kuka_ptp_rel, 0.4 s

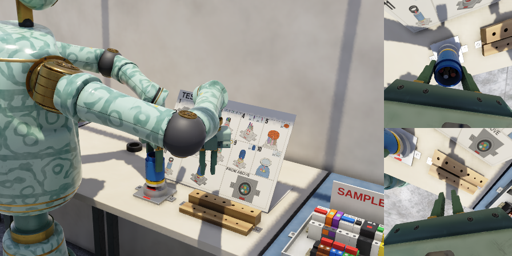R joints 74 62 -78 113 -135 108 -48, 416 -300 156, 0 0 -100, 90 -43 -1, 17. L joints 82 -5 -98 87 108 -100 -62, 357 -102 108, 0 0 -100, -11 -99 0, 58. Torso joints 399. Base. Camera -263 -1272 748, 50 78 -37, 84 -53 2

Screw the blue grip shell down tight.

L: PTP_REL {A1 -3.83, A2 0.30, A3 3.97, A4 -0.14, A5 -1.40, A6 -5.45, A7 -45.24}
L: GRIP(48.4)
